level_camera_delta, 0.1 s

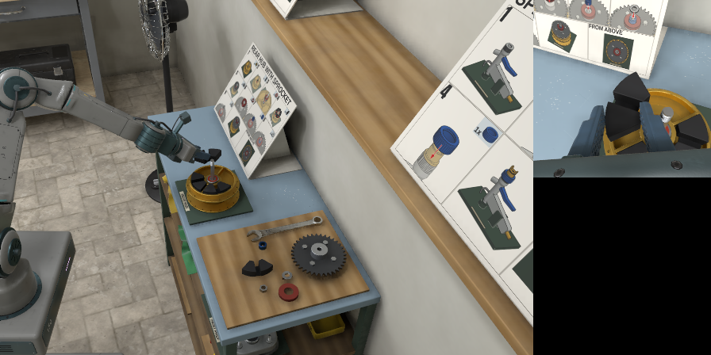R -153 1081 1335, 55 64 53, 70 0 -72, 36. Base. Camera 2067, 3 66 75, 100 -4 0

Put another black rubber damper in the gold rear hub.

R500526500500500500490 B500500500
